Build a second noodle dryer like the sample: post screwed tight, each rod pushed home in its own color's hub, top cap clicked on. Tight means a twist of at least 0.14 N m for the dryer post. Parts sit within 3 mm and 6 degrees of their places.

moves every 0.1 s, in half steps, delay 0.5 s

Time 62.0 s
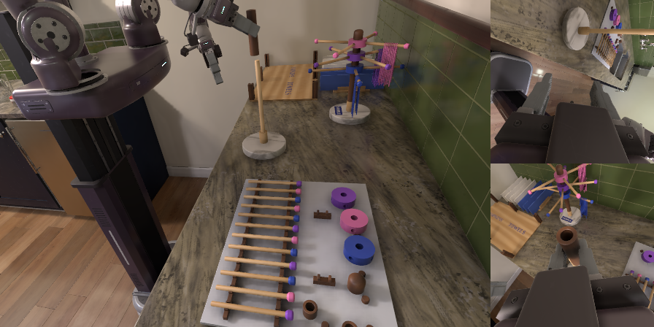C535 R503534453575556536543500410024e421448414 L467579509528565429502426433066e449472547

hold
R499498498
hold
R498502496
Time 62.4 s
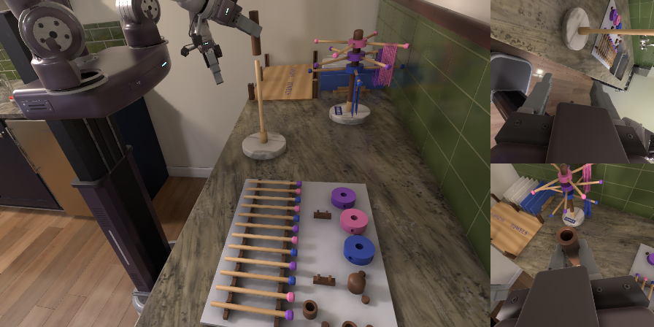C535 R504535456575556536544500410024e422449415 L467579509528565429502426433066e449472547

R496508495
R496510495
R497510497
R498510496e513502505
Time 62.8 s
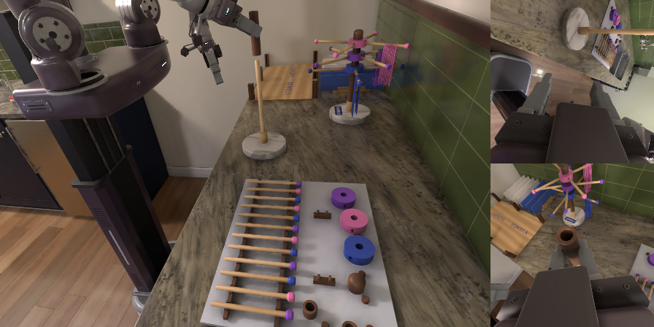C535 R504535456574556537544500410024e422449415 L467579509528565429502426433066e449472547

R498512496e516500506
R498512496e514500507 Le500500500
R498510496
hold
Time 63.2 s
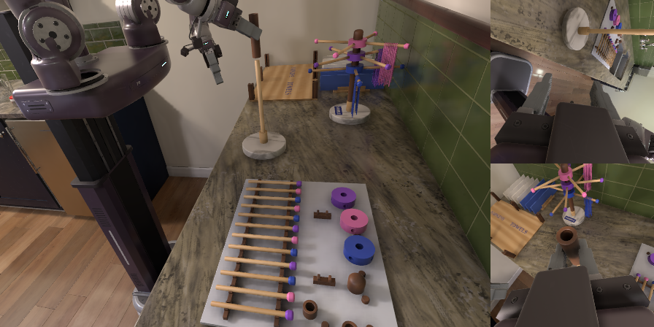C535 R504537456574556537544500410024e423450416 L467579509528565429502426433066e449472547

hold
R497498499
hold
R497504499
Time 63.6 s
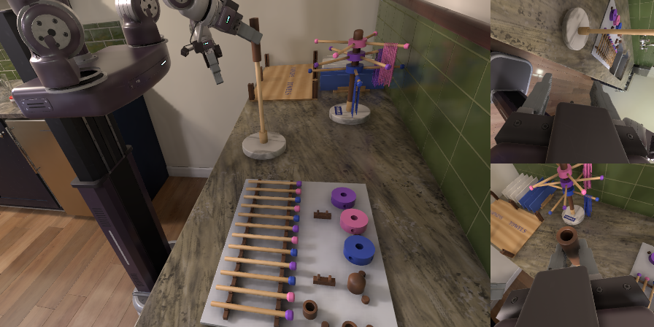C535 R504540456574556537545500410024e426450417 L467579509528565429502426433066e449472547

R499524498
R499548498
R499566498
R499576498
R499580498
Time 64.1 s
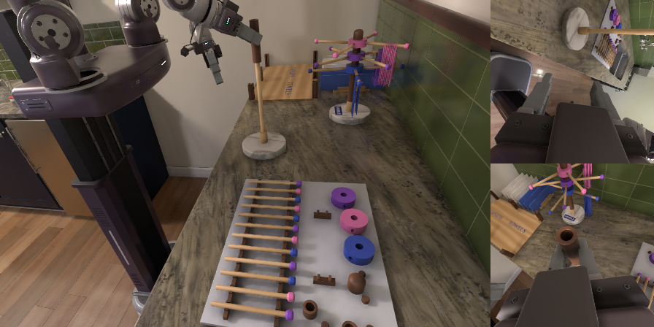C535 R504540456574556537544500410024e427450417 L467579509528565429502426433066e449472547

R498580496
R497580497
R497582499
R499582498
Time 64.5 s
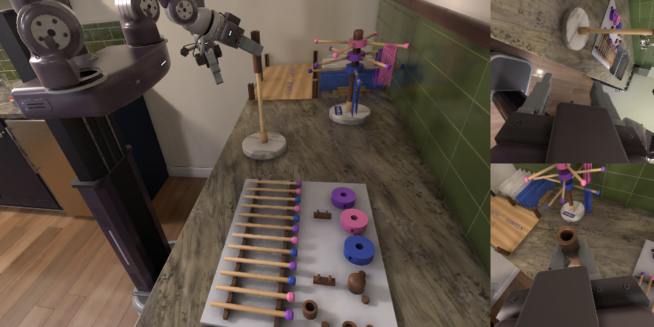C535 R504551456574556537544500410024e435458422 L467579509528565429502426433066e449472547

R499578498
R499578498
R499576498
R499566498
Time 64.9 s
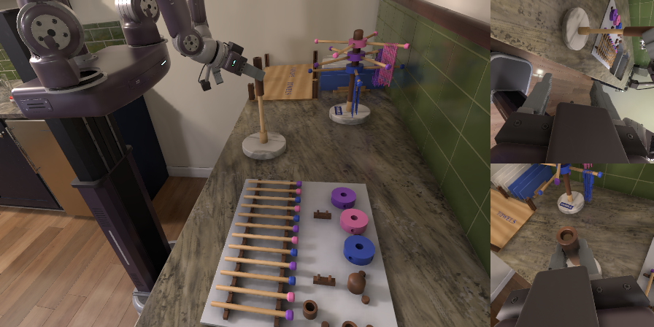C535 R504569456574556537545500410024e446472427 L467579509528565429502426433066e449472547

R499550498
R499530498
R499516498
hold
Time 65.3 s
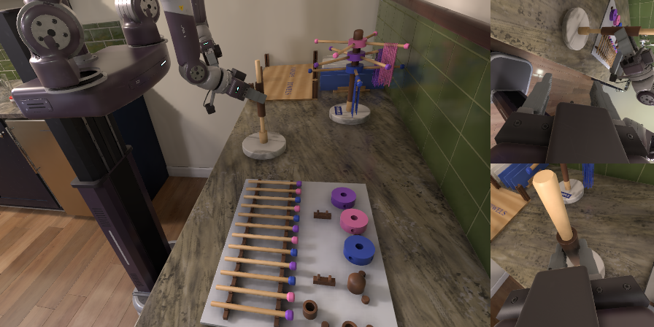C535 R504586456574556537545500410024e453488430 L467579509528565429502426433066e449472547

R499500498499500503517
hold
hold
hold
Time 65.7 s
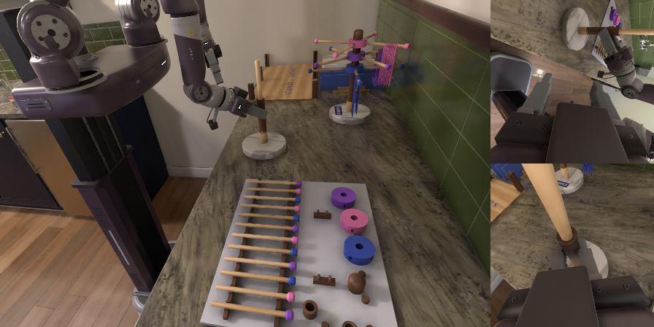C535 R504596456574556537545500410024e455495431 L467579509528565429502426433066e449472547

hold
hold
hold
hold
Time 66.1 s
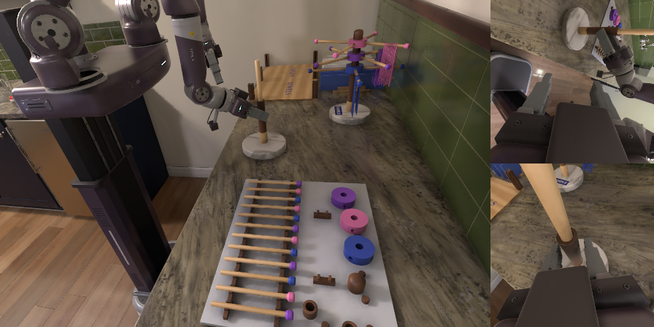C535 R505596456574556537545500410041e455495431 L467579509528565429502426433066e449472547

R497498497
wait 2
R485494491
R472490481
R465490463500504500500
R469492444500508500527
R490498421498514501500
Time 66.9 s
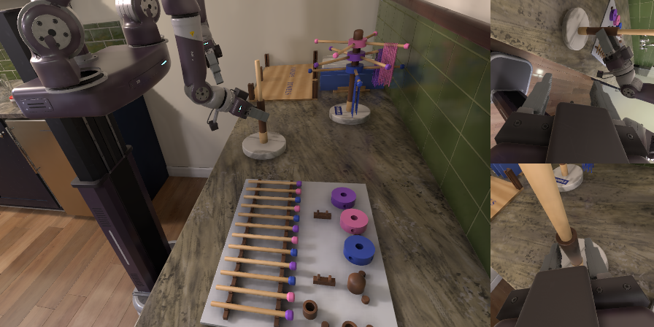C535 R504596456574557537545500410041e455495431 L467579509528565429502426433066e449472547

R515506404497520503500
R535512394498524505500
R543514388498526505500
R545514387498526505500
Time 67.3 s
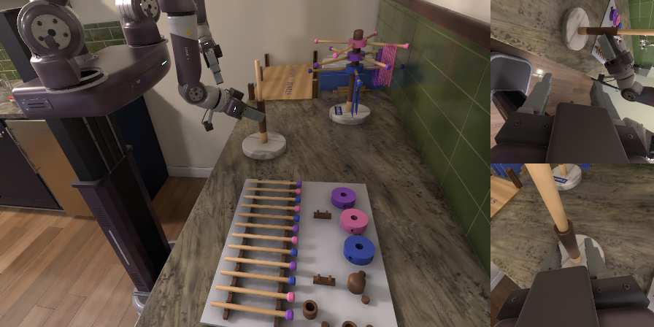C535 R499595450574557535543500410041e454493428 L467579509528565429502426433066e449472547

R545514387498524505500
R543514388498524505500
R543514386498522505500
R543514388498520505500
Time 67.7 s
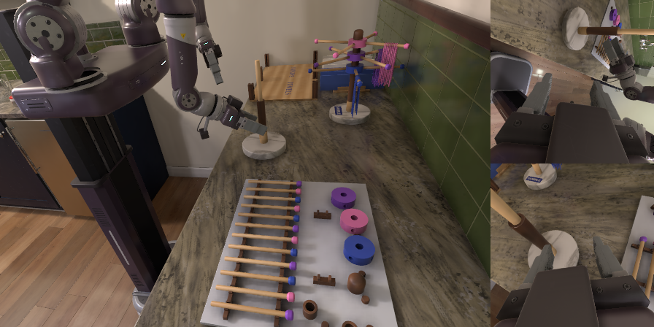C535 R503596430577559524530500404068e458493414 L467579509528565429502426433066e449472547

R543514388498520505500
R543514388499520507500
R543514388499518507500
R542514390500516504500
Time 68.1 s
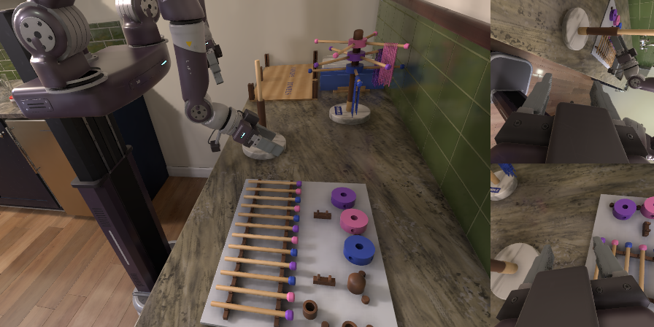C535 R513600407577563510513500401068e462495399 L467579509528565429502426433066e449472548

R543514392500514504500
R542512390500512504500
R541512393500510504500
R540512396502510504500
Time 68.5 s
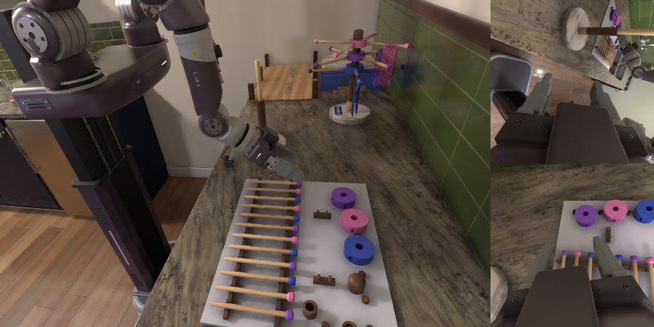C535 R523603383575566499500499400068e463499386 L468579509528565429502426433066e449472548

R537512404502508504500
R528506427500506504500
R518502455499504503500
R508500479
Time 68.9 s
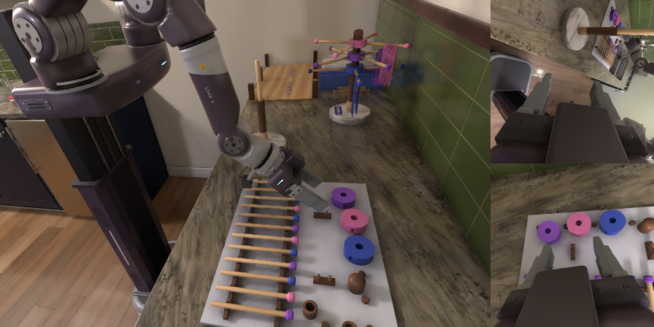C535 R532607360573568493491500400068e465505375 L467579508528565429502426433066e449472548

hold
R499496498
hold
hold
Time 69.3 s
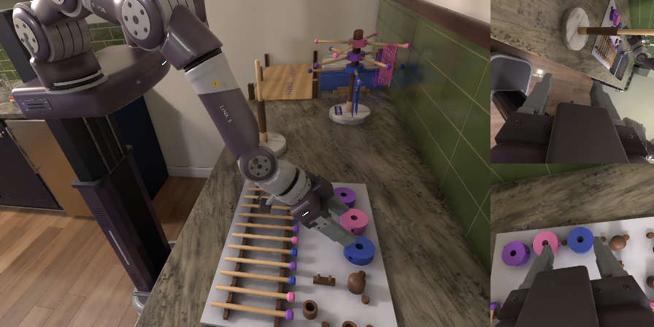C535 R539609343570571491487500401068e466511367 L468579508528565429502426433066e449472548

hold
hold
R499498503
R500498504
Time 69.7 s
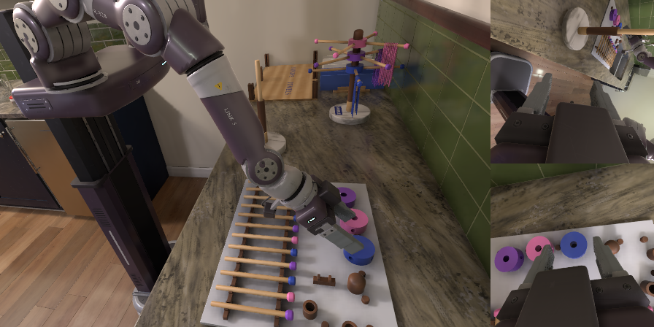C535 R540609341570571490486500401068e466511367 L467579508528565429502426433066e449472548

hold
hold
hold
R504508498
R510518498
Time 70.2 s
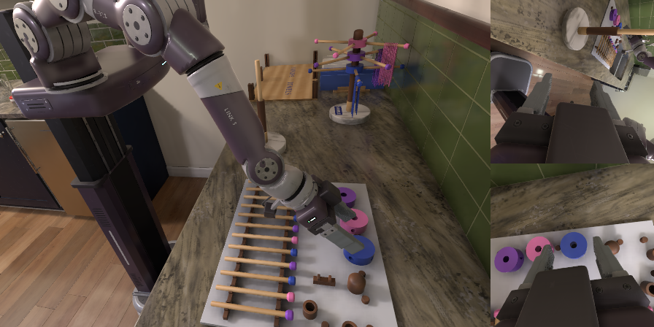C535 R540609341570571490486500401068e466511367 L467579508528565429502426433066e449472548

R516530497
R522534495
R516534497
R510528498
R504518498
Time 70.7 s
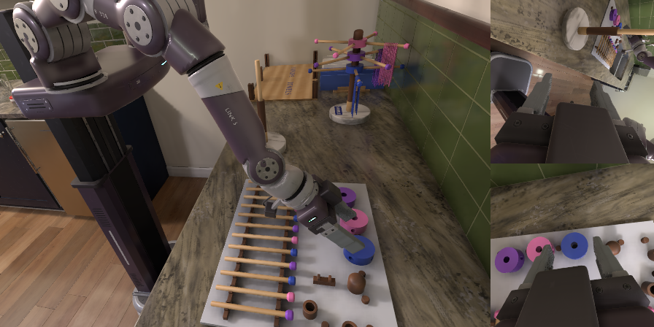C535 R541611341570571490486500401068e466514367 L467579508528565429502426433066e449472548

R499510498
hold
hold
hold
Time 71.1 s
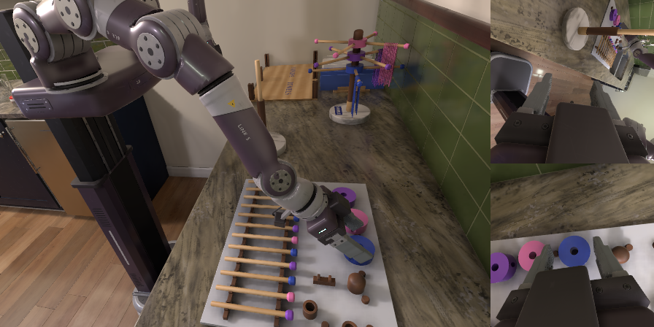C535 R545618341570571490486500401068e468523367 L468579508528565429502426433066e449472548

hold
R498498501500500500483
hold
hold
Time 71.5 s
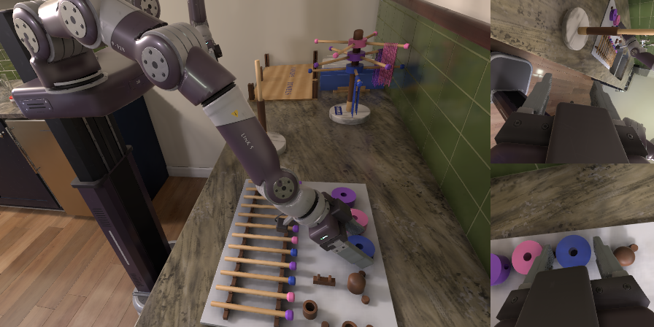C535 R546620340570571490486500401068e468525367 L467579508528565429502426433066e449472548

hold
hold
hold
R497484499500500500490
R497466503
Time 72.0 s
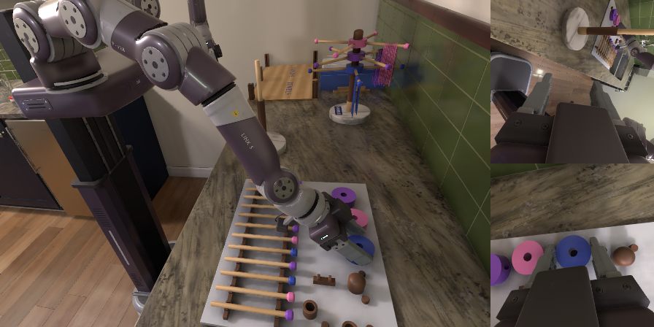C535 R546620340570571490486500401057e468525367 L467579508528565429502426433066e449472548

R490446517
R483434536
R474428561500498500500
R466434584500496500500
R460436595
R458438601503496501500
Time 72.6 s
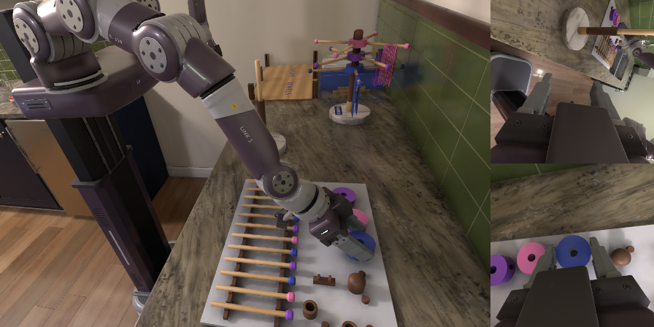C535 R545614342570571490486500401057e468518368 L468579508528565429502426433066e449472548

R458438601503494501500
R458438601
R458438601500494500500
R457440599
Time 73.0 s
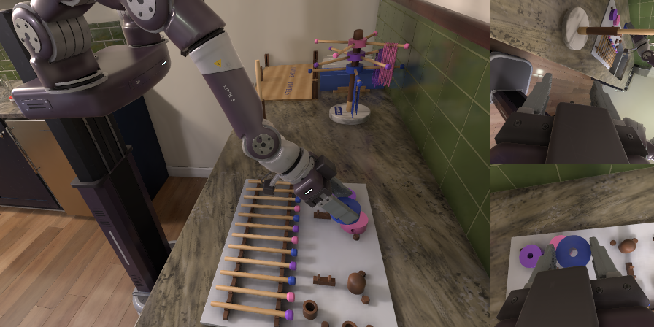C535 R539600357571570490487499401057e465500377 L467579508528565429502426433066e449472548

R458438601501496502500
R460438600503496501500
R458438601503494501500
R457438599
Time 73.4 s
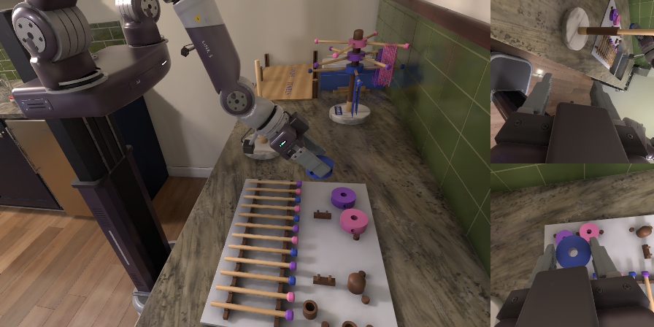C535 R530587378571570492490500401057e460484390 L467579508528565429502426433066e449472548

R457436599500496500500
R458436601500496500500
R458438601500494500500
R458438601
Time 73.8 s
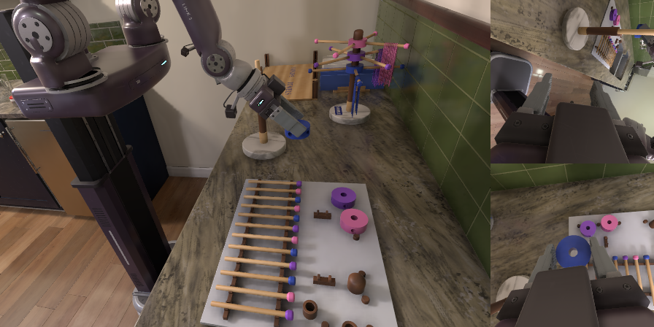C535 R521574400571571494492500400057e451470404 L467579509528565429502426433066e449472547

R457436599503496501500
R459438598503494501500
R466446593
R472456586
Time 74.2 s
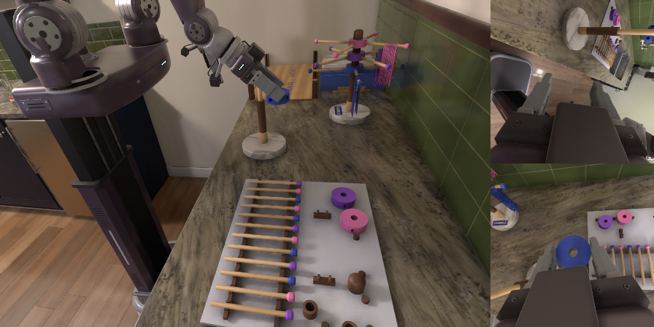C535 R513560421571570496495499400057e440459415 L467579509528565429502426433066e449472547

R486474574501496502500
R497490560
R506502539
R509506520
